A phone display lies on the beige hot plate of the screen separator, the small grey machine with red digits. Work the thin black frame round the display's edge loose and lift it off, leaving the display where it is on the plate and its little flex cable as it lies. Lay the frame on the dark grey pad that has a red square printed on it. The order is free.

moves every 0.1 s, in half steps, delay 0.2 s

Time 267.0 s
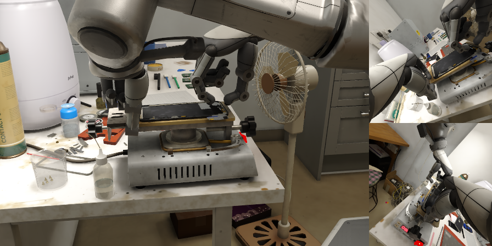C522 R515553393485599500404486476006t517535622i518567624m507547580r489543571e554528486 L480557384496598520518521404006t517465622i518433624m507453580r489456571e568522360

R507504497497534503500e509476467
R505506498497530503500e507472471
R504504498497524503500
R502502499498516501500
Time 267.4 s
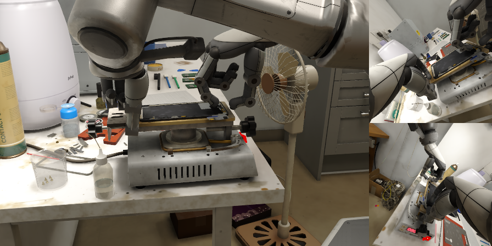C522 R516554392482598502402482501006t517535622i518567624m507547580r489543571e556525480 L480557384496598520518521404006t517465622i518433624m507453580r489456571e568521360

R502502499500508500500
hold
Li499498503
hold
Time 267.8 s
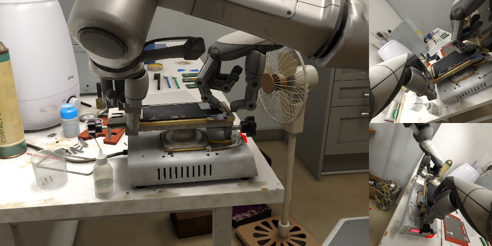C522 R517555392482598503402481512006t517535622i518567624m507547580r489543571e558523476 L480557384496598520518521404006t517465622i518433624m507453580r489456571e568521360

hold
hold
hold
R497500499
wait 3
R499502503498500501500e495490504
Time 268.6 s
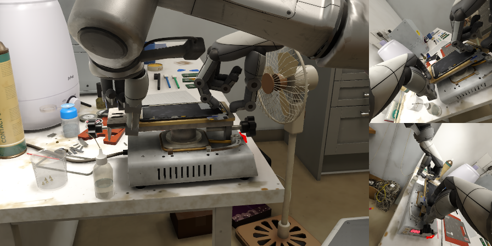C522 R516555391482598503402481511006t517535622i518567624m507547580r489543571e558523475 L480557384496598520518521404006t517465622i518433624m507453580r489456571e568521360

R499506503e494488507
R499506503498500501500e495490504
Re495486504 Li499498503
R498502501
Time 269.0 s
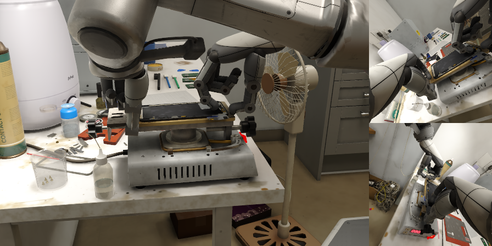C522 R516556391481598502402481512006t517535622i518567624m507547580r489543571e557521476 L480557384496598520518521404006t517465622i518433624m507453580r489456571e568521360

Re496482502
R497500503
R495500504e496486502
R493500503e497488499
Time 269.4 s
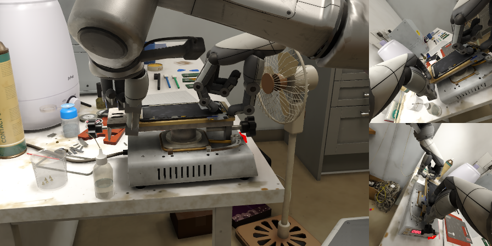C522 R516556391481598502403481512006t517535622i518567624m507547580r489543571e556518477 L480557384496598520518521404006t517465622i518433624m507453580r489456571e568521360

R493500503
hold
hold
Rt501503499
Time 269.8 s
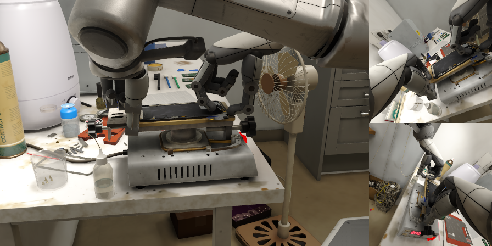C522 R515556391481598502402481511008t517533623i518567624m507547580r489543571e556516477 L480557384496598520518521404006t517465622i518433624m507453580r489456571e568521360

R495500504t501504499
R494500505 Li499498502
R494500507500494500500t501505499
R496500506500488500500t501506499
R495500509501482502500t501507499
R496502511501480502500
R494502511500480500500t502508498 Li499497504
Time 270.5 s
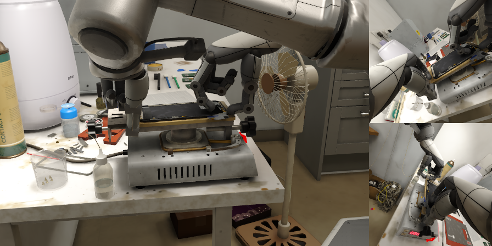C522 R515556392481598501402481507009t516532623i518567624m507547580r489543571e555516479 L480558384496598520518521404005t517465622i518434623m507453580r489456571e568522360

R493502514500480500500t502509498
R493502514500482500500 Li498495504
R493502514500486500500t502510498 Li498493505
R494502516500488500500 Li498492505
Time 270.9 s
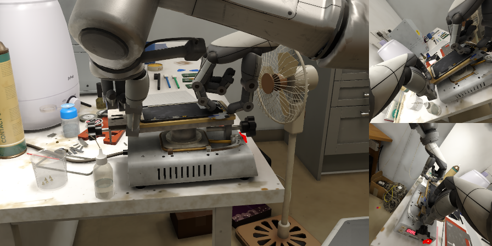C522 R515556393481598498402481492009t517532623i518567624m507547580r489543571e552516486 L480558383496598520518521404004t517465622i519437622m507453580r489456571e568522360

R492502517500490500500t502510497 Li498492505
R492502517500490500500t502510497 Li498491505
R494502516500490500500t502511497e493498527 Li498490506
R493500519500490500500e492494526
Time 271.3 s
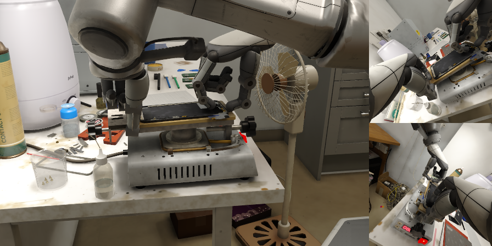C522 R515556395481598497403481483008t517533623i518567624m507547580r489543571e550516491 L480558384496598520518520404004t517465622i519436622m507453580r489456571e568521360

R493500519500490500500 Li498490506
R495500518500490500500t502510497
R494500516500490500500 Li498489505
R494500516500492500500
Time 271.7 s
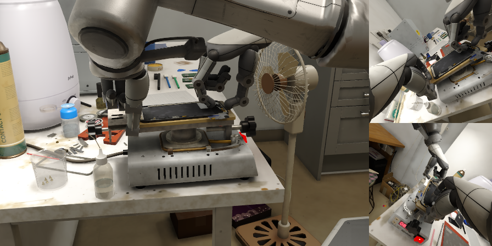C522 R515556398481598495405481476006t517535623i518567624m507547580r489543571e548516496 L480557383496598520518520404005t517465622i519435623m507453580r489456571e568521360

R494500516498494501500
R494500511498496501500 Li497489505
hold
Rt501507497
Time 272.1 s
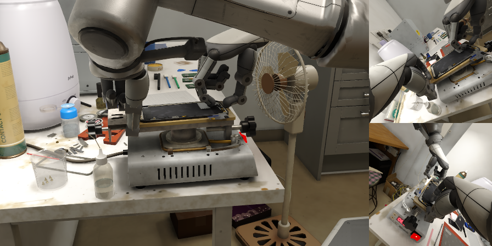C522 R515556400482598493407481470004t517537622i518567624m507547580r489543571e547516501 L480558383496598520518521404005t517465622i519434623m507453580r489456571e568521360

Rt501506497
Rt501503499i500499500 Li497490505
R496498506502500499500t500501500i500496500
R499498507502502499500t500499500
R502500505501502497500i501495500 Li498491505
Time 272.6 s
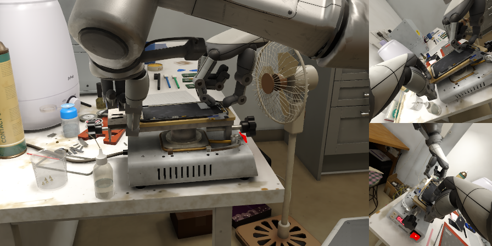C522 R515557400482598493407481470005t517536622i518567624m507547580r489543571e547516501 L480557383496598520518521404006t517465622i518433623m507453580r489456571e568521360

R503500503501502497500i501495500
R505500502501502497500t500499500i501495500 Li499496504
R505500502i500495500 Li499500503
R505500502i500498499 L503520501i500502502
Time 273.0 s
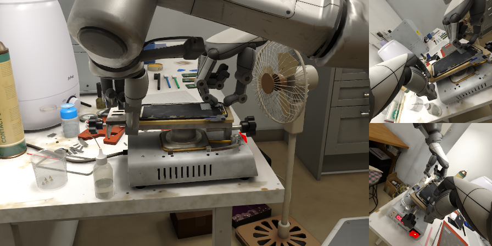C522 R515557401483598494406482471003t517535622i519562624m507547580r489543571e547516501 L480557384496598521518521404009t517465622i517426626m507453580r489456571e568521360

R506502504t501509498i501492496m500500499r500501499 Li500504501
R503502503t504520493i504483488m500500497r500500497 L503520501i500506500
Rt506529487i506476481m500500496r500500497 Li501507500
Rt505526487i506475480m500500497r500500497 Li501507500
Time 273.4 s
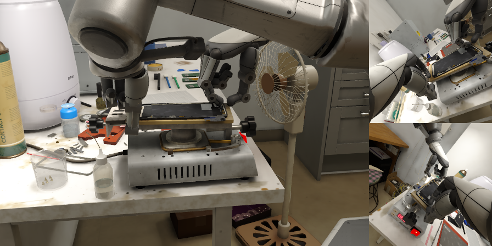C522 R517557401484599495406483471000t517536622i520557623m507547580r489543571e547516501 L480557384496598521518521404009t517465622i517426626m507453580r489456571e568521360

R504500498t505524488i506474480m500500497r500500497 Li501507500
R504502498t502524487m500500497r500500497
R504504498500500500500t499497503i499504503m500500505r500500504 Li501507500
Rt500500503i499504502 Li501507499
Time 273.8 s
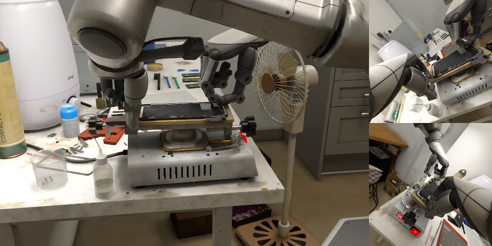C522 R516557402484599495406483471000t519545620i520555621m507547575r489543567e547516501 L480557384496598521518521404007t517465622i518430625m507453580r489456571e568521360

hold
Rt500502502 Li500504500
Rt501506498i502491496m500500499
Rt502518491i505480488m500500497r500500497 Li500502502
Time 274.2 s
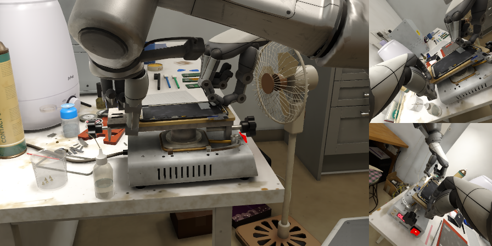C522 R517557402484598495406483471000t519544622i519558624m507547580r489543571e547516501 L480558384496598520518521404005t517465622i519435623m507453580r489456571e568521360

R499506498t504529483i507471478m500500496 L504516498i500501502
Rt504528483m500500496r500500497 Li499500502
R502506499t504528484i507472478m500500497r500500497 Li499499503
Rt503527484i506473479m500500498 Li499498503
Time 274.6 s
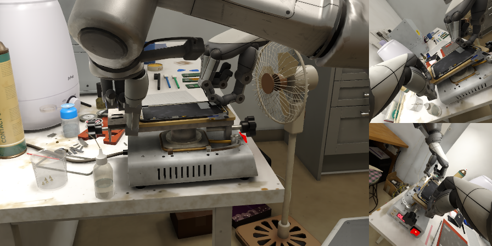C522 R516557402484599495406483471000t519546621i520557623m507547577r489543569e547517501 L480558384496598520518521404004t517465622i519437622m507453580r489456571e568521360

Rt501517491i504481487m499500500r501500500 Li499497503
Rt499500499i501498497m500500502r500500503
Rt498489502i499509501m500500506r500500505 Li499497503
Rt498489502i498510501m500499504 Li499497504
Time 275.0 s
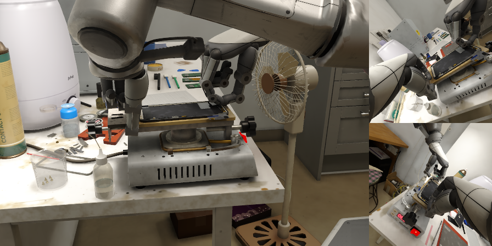C522 R516557402484598494406483471000t519546621i520557623m507547575r490543567e547517501 L480558384496598520518520404004t517465622i519436623m507453580r489456571e568521360

Rt498489502m500500502 Li499496504
Rt499494501i499506502m500500501r500500501
Rt499495501
Ri499503501 Li498495504
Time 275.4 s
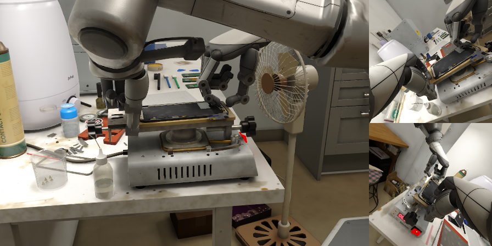C522 R517557401484599495406483471003t518537621i519565623m507547579r489543571e547517501 L480558384496598520518521404005t517465622i519435623m507453580r489456571e568521360

Ri499503501
Rt500501500 Li498494504
Ri499503502 Li498494505
hold
Rt500501500 Li498494505
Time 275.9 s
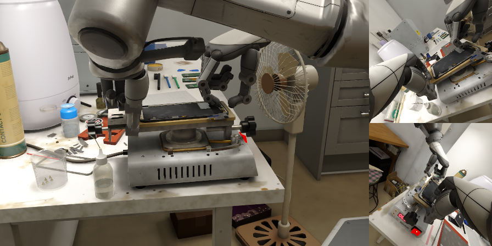C522 R517557401484599495406483471007t517533622i518566623m507547580r489543571e547517501 L480558384496598520518521404005t517465622i519435623m507453580r489456571e568521360

hold
Li498494504
hold
Ri499502502 Li498493504
hold
Rt500502500i500499501
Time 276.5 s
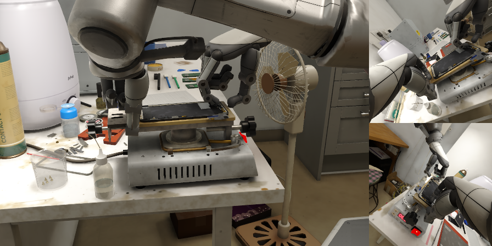C522 R517557401484598495406483471006t517535622i518567623m507547580r489543571e547517501 L480557384496598520518521404005t517465622i518434624m507453580r489456571e568521360

Rt501505500i501495500
Rt500501500
Ri501494500
Ri500495500
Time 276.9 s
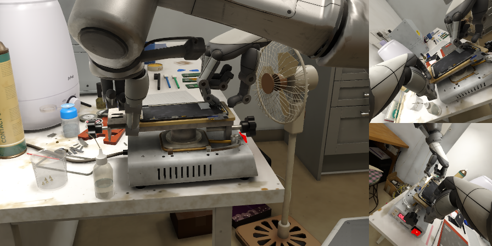C522 R517557401483598494406483471006t517535623i518566624m507547580r489543571e547517501 L480557384496598520518521404006t517465622i518433624m507453580r489456571e568521360

Ri500495500
Ri500495500
Ri500495500
R499504503i501495500
Rt501505498i501496498
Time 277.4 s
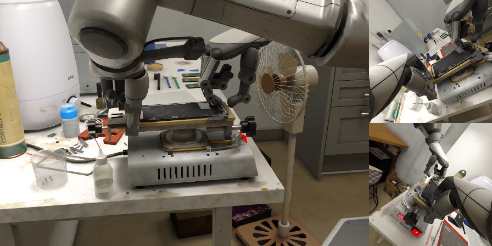C522 R517557401483598494406483471003t517535623i519561624m507547580r489543571e547517501 L480557384496598520518521404006t517465622i518433624m507453580r489456571e568521360

Rt502516494i503487492m500500497r500500497
Rt503526489i505478485m500500496 Li499497503
Rt503528486i506474480r500500497
R503504501t503527486m500500497r500500497
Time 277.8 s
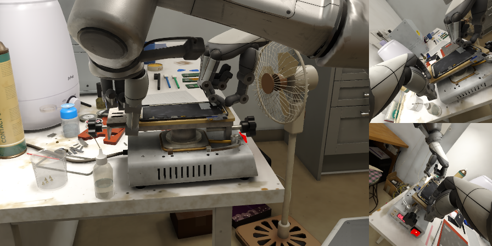C522 R516557401484599495406483471000t518541620i520556622m507547580r489543571e547517501 L480557384496598520518521404007t517465622i518431624m507453580r489456571e568521360

Rt503529485i506473479m500500497r500500497 Li499498503
Rt504529485i507472478m500500497r500500497
Rt503529485m500500497r500501497
Rt503528484i507472477m500500497r500501497 Li499498503
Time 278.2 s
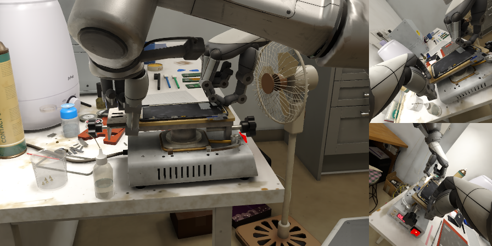C522 R516557401483598495406483472000t518542621i520556623m507547575r489543566e547517501 L480557384496598520518521404006t517465622i518432624m507453580r489456571e568521360

R500506500t503529483i507471476m500500497r500501497
Rt503529483m500500497
Rt503529483m500501497r500501498
Rt503529483 Li499499503
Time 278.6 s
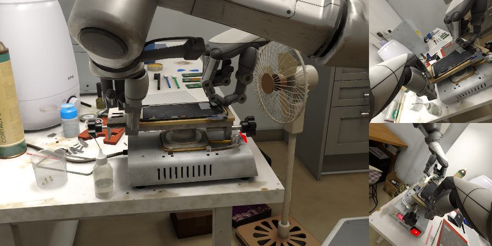C522 R517557402483598495406483472000t518543621i520556623m507547571r489545562e547517501 L480557384496598520518521404006t517465622i518432624m507453580r489456571e568521360

R502504499t503529483m500501499r500502499
Rt503529483
Rt503529483
Rt503529483
Rt503529483
R502506499t503529483
Rt503529483
R502504499t503529483
Rt503529483
Rt503529483
Rt503529483 Li499499502
Rt503529483
Rt503529483
Rt503529483 L504516500
Rt503529483 L504506500
Rt503529483 L504498500
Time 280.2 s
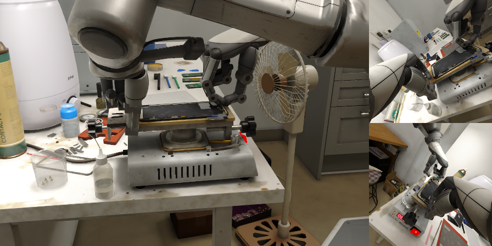C522 R517557402484598495406483472000t518543621i520556623m507548568r489547560e547517501 L480557384496598520518521404006t517465622i518433624m507453580r489456571e568521360

Rt503529483 L503490501
Rt503529483 L503484503
Rt503529483 L504482509496496500500i500501499
Rt503529483 L506488517492490497500i500502498
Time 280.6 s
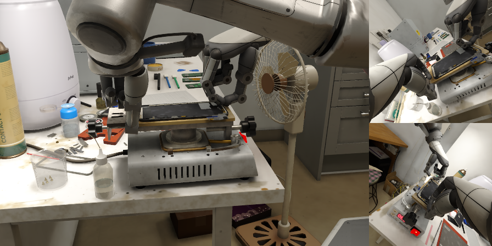C522 R517557402484599495406483472000t518543621i520556623m507548568r489547560e547517501 L480556384497598520518520404006t517465622i518432626m507453580r489456571e568521359

Rt503529483 L508492527487484495500
Rt503529483 L509494535484480494500i500501499
Rt503529483 L508496538484478494500
Rt503529483 L507498536484478494500
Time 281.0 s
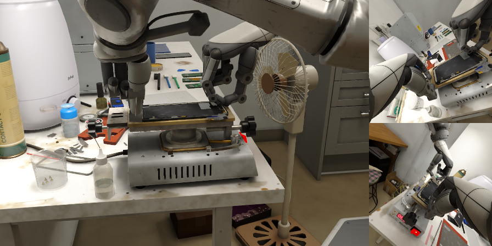C522 R517557402484599495406483472000t518543621i520556623m507548568r489547560e547516501 L481554387498599512527512404006t517465622i518433624m507453580r489456571e570523357

Rt503529483 L507500536484480494500
Rt503529483 L507502536485480496500
Rt503529483 L506504532485480496500
Rt503529483 L505506526487482495500
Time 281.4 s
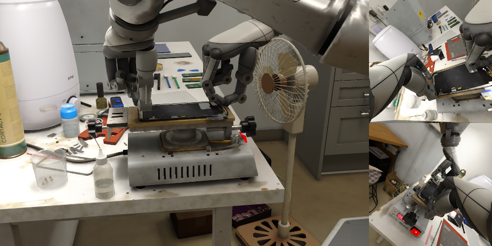C522 R517557402484599495406483472000t518543621i520556623m507548568r489547560e547517501 L482554395502600500542499409006t517465622i518433624m507453580r489456571e572526356

Rt503529483 L505506520489488496500
Rt503529483 L504508514492492497500
Rt503529483
Rt503529483
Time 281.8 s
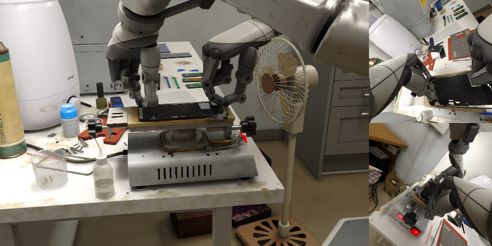C522 R517557402484599495406483472000t518543621i520556623m507548568r489547560e547517501 L483555399506599491552489415005t517465622i518434624m507453580r489456571e571527357

Rt503529483 L503502501500500500500i500498501
Rt503529483
Rt503529483
Rt503529483 L501500502503498501500i499498501
Rt503529483 L499498503
Rt503529483 L499500503503498501500
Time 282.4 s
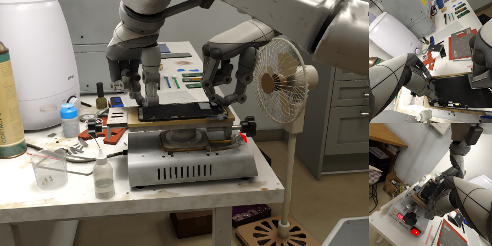C522 R517557402484599495406483472000t518543621i520556623m507548568r489547560e547517501 L483556399506599491554489417005t517465622i519434623m507453580r489456571e571527357

Rt503529483
Rt503529483 L501504502i500501500
Rt503529483 L501504502
Rt503529483 L503504501
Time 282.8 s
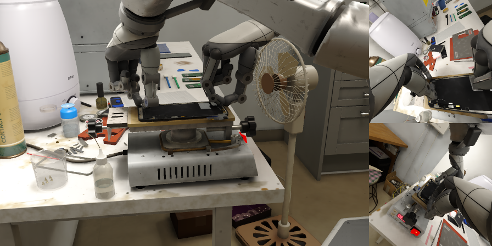C522 R517557402484599495406483472000t518543621i520556623m507548568r489547560e547517501 L483556400506600492555490417006t517465622i518433624m507453580r489456571e571528357

Rt503529483
Rt503529483 L505502498
Rt503529483 L505502496
Rt503529483 L506502495
Rt503529483 L505502496
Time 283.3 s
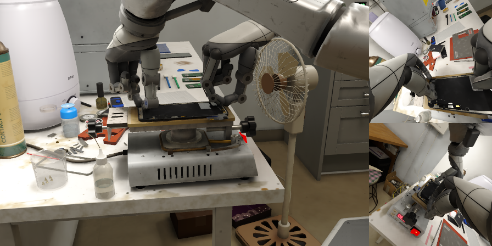C522 R517557402484599495406483472000t518543621i520556623m507548568r489547560e547517501 L483556399505600492555491417006t517465622i518434624m507453580r489456571e572528357

Rt503529483 Li500501500
Rt503529483
R502504499t502529483
Rt502529483
Rt502529483 L504504498498502501500
Rt502529483 L505504496498508501500i500502499
